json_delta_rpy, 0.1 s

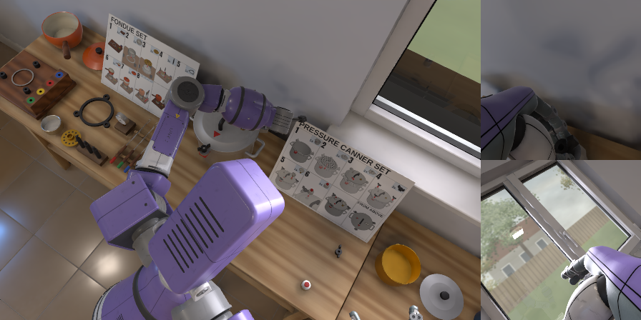R 358 -301 513, 51 86 -7, 84 -47 27, 96, tips 15 -12 123, 21 106 124, 4 106 125, -13 107 122. L 555 348 191, 2 2 -100, -24 -97 -2, 14, tips 16 -33 124, 24 -61 125, 6 -62 125, -10 -43 56. Base. Camera 46 -172 1335, 28 35 -90, 84 -54 5

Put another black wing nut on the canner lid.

{"left": {"position": {"x": -0.7, "y": -0.2, "z": -0.1}, "rotation": {"roll": -0.2, "pitch": 0.0, "yaw": -10.3}, "grip": 0.00}}
